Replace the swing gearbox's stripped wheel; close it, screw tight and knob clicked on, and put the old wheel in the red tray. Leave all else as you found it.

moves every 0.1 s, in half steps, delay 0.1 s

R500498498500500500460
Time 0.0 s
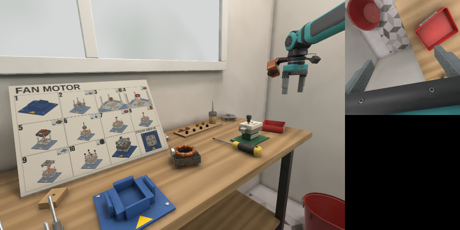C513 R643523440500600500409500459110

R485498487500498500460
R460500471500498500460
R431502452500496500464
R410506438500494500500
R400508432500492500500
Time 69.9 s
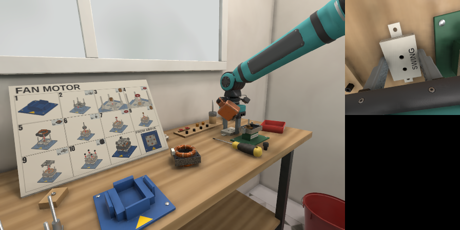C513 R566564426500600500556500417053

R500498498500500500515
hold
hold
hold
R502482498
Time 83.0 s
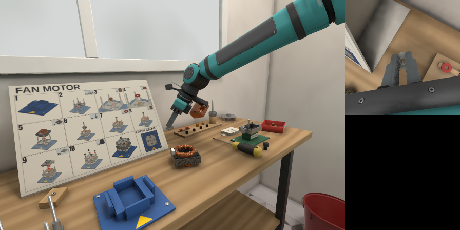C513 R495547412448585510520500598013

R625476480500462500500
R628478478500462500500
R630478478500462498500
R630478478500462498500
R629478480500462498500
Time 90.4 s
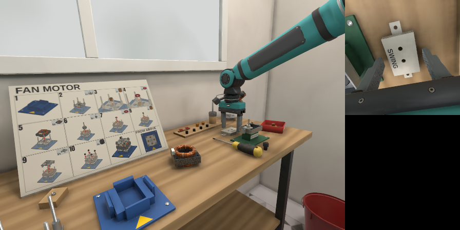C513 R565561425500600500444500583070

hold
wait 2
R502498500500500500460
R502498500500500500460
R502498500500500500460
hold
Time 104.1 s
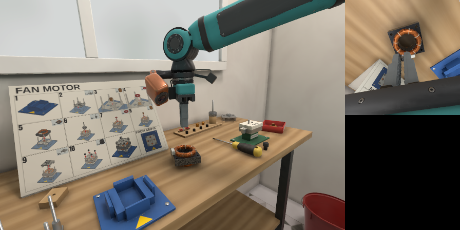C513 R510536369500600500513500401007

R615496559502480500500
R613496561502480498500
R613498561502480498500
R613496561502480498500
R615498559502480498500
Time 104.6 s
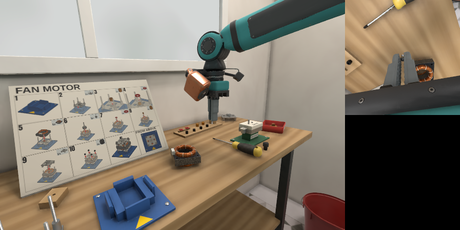C513 R536536382499600499528500404007

R615496559502482498500
R615498561500482498500
R613498561500482498500
R613498561500480498500
R613498559502480498500
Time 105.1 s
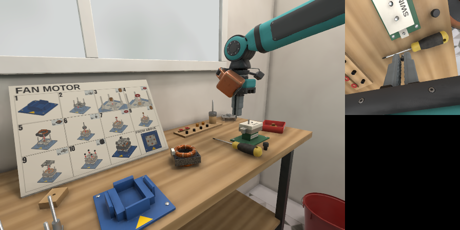C513 R562536396499600499542500409007

R611504559502482498500
R603514554502484498500
R578530541502488498500
R550540527502492498500
R523532513
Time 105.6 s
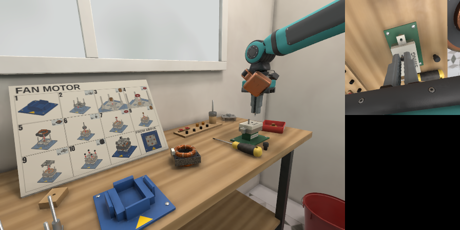C513 R585538408499600500555500416007

R510514505500498498500
hold
hold
hold
hold
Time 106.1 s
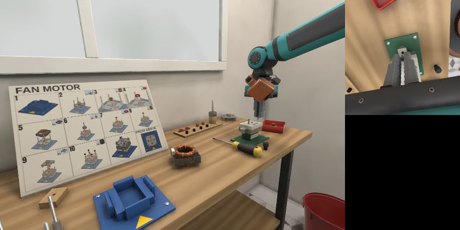C513 R588543410500600500556500417007

hold
R498500498
hold
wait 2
R500510498
R500522500
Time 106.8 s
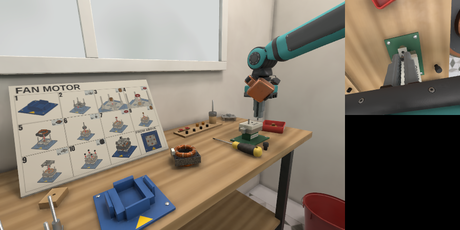C513 R588543410500600500556500417007

R500530500
R500526498
R500518498
hold
hold
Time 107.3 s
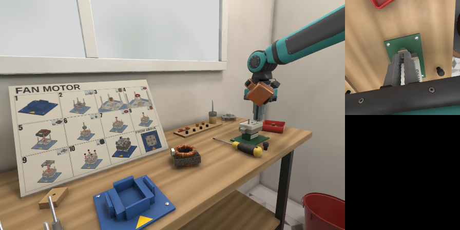C513 R588546410500600500556501417007

R500506498
R502498498
R502496498
hold
R502496498
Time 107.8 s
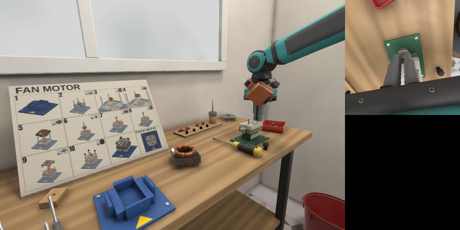C513 R588546410500600500556500417007

R502496498
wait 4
R502500498
R502502498
R500504498
R500504498
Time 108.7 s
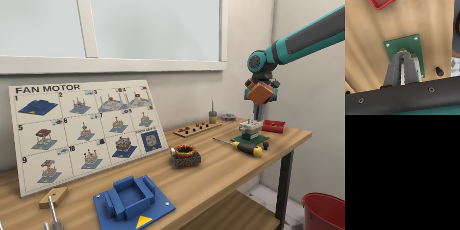C513 R588546410500600500556500417007

R500504498
hold
R500500498
hold
hold
R502502498
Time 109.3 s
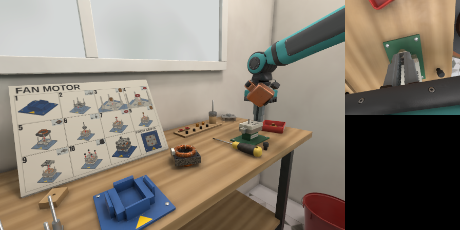C513 R588547410500600500556500417007

R500506500
R500506500
hold
hold
R500500498500500500514
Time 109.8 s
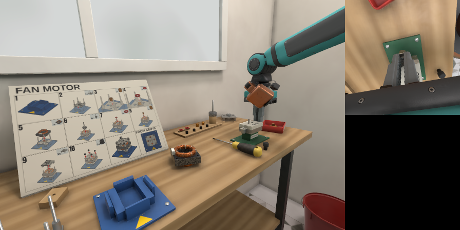C513 R588548410500600500556500417007

hold
hold
hold
R502492498
R502468498
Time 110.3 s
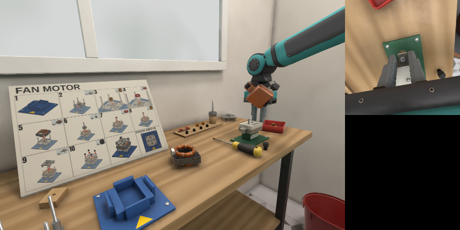C513 R588548410500600500556500417021

R498444494500504502524
R488440471498526506500
R477456443495552512500
R469476422495572516500
R465488416495578520500
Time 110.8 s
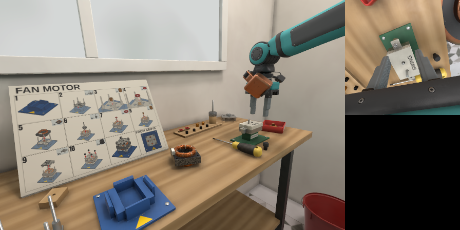C513 R585539404495600498538500408045

R461496415497580522500
R463498416499582522500
R463498418501582522500
R465498418505582522500
R465496422507580522500
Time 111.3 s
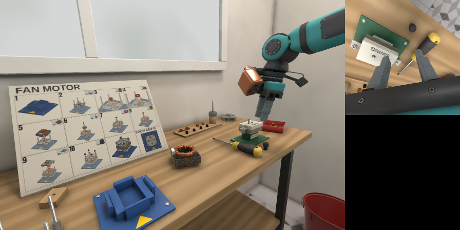C513 R576538385480598506475500403045

R467498424511578521500
R470504430511572517500
R474512434511566515500
R479522447511556513500
R484538461507540508500
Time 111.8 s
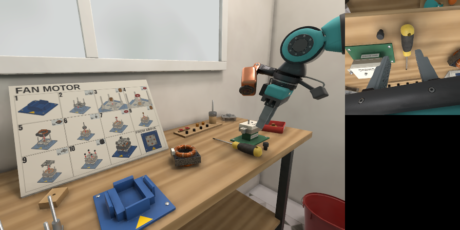C513 R569539369477594526425501433045

R491542475506524506500
R495530490
hold
hold
R500498498
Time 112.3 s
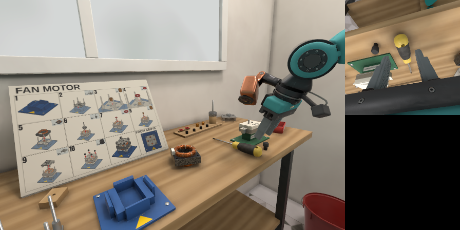C513 R568546365478592533416500445045

hold
R498508502
R493530512
R487552519
R483566523
R483568523
